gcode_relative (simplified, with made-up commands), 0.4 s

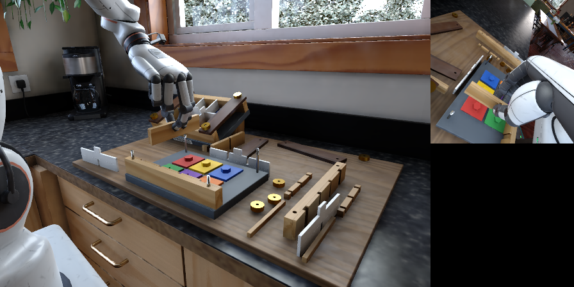R 487 184 153, 1 -3 -100, 13 -99 3, 6, tips 21 53 176, 33 81 178, 9 80 178, -14 60 80, -31 60 72. Base. Camera 76 -392 334, 65 68 -33, 72 -70 -3

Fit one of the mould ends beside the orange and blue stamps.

G91 G1 X3.5 Y-99.9 Z-0.5 A0.3 B0.0 C-0.3 S0.0
